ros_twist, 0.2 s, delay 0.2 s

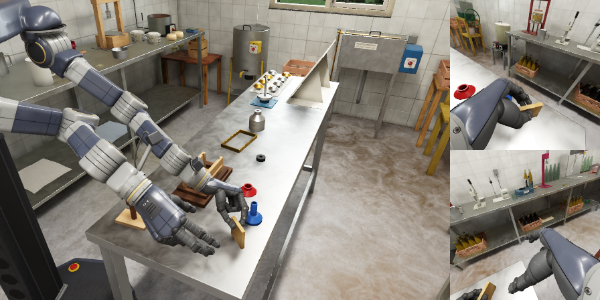R 628 -266 187, 61 35 -71, 50 -87 0, 96, tips 15 -11 123, 24 105 125, 6 106 125, -10 40 66, -22 39 59. L 700 -117 59, 35 -60 -72, -86 -50 0, 9, tips 15 -33 124, 24 -56 126, 7 -56 125, -10 -40 65, -21 -39 59. Base. Camera 713 -734 669, -7 85 -53, 100 9 1

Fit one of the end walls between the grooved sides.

right_twist: {linear: {x: 0.000, y: 0.000, z: 0.000}, angular: {x: 0.00, y: 0.00, z: 0.00}}
right_gripper: {position: 0.096}
right_thumb: {thumb_x: 0.000, thumb_y: 0.000, thumb_z: 0.000}
right_index: {index_x: 0.000, index_y: 0.000, index_z: 0.000}
right_middle: {middle_x: 0.000, middle_y: 0.000, middle_z: 0.000}
right_ring: {ring_x: 0.000, ring_y: 0.000, ring_z: 0.000}
right_little: {little_x: 0.000, little_y: 0.000, little_z: 0.000}
left_twist: {linear: {x: 0.000, y: 0.000, z: 0.000}, angular: {x: 0.00, y: 0.00, z: 0.00}}
left_gripper: {position: 0.000}
left_thumb: {thumb_x: 0.005, thumb_y: -0.048, thumb_z: -0.015}
left_index: {index_x: -0.001, index_y: 0.022, index_z: -0.011}
left_middle: {middle_x: -0.005, middle_y: 0.017, middle_z: -0.011}
left_ring: {ring_x: 0.000, ring_y: 0.000, ring_z: -0.013}
left_little: {little_x: 0.002, little_y: 0.000, little_z: -0.006}
cmd_vel: {linear: {x: 0.000, y: 0.000}, angular: {z: 0.00}}
